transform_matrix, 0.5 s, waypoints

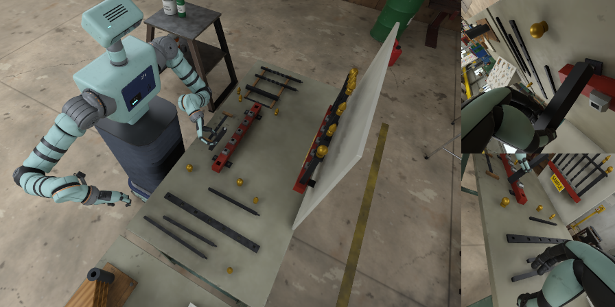R 303 -422 141, 0 0 -100, 82 57 0, 39, tips 12 14 105, 20 65 106, 6 65 105. L 466 14 147, 92 21 -32, -14 96 24, 14, tips 18 -26 104, 21 -54 105, 6 -52 105. Base. Camera 800 -532 1015, -23 49 -84, 88 48 4
right matrix: -0.570 0.822 0.002 0.303 0.822 0.570 0.000 -0.422 -0.001 0.002 -1.000 0.141; gripper: 0.039; thumb: 0.012 0.014 0.105; index: 0.020 0.065 0.106; middle: 0.006 0.065 0.105
left matrix: -0.361 -0.137 0.922 0.466 0.181 0.960 0.213 0.014 -0.915 0.244 -0.322 0.147; gripper: 0.014; thumb: 0.018 -0.026 0.104; index: 0.021 -0.054 0.105; middle: 0.006 -0.052 0.105
base: 0.000 0.000 0.000

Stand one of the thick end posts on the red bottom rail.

right matrix: -0.570 0.822 0.002 0.302 0.822 0.570 0.002 -0.422 0.000 0.003 -1.000 0.141; thumb: 0.013 0.013 0.105
left matrix: -0.057 -0.025 0.998 0.495 0.107 0.994 0.031 -0.026 -0.993 0.109 -0.054 0.164; gripper: 0.000; thumb: 0.017 -0.046 0.096; index: 0.019 -0.042 0.101; middle: 0.005 -0.043 0.101
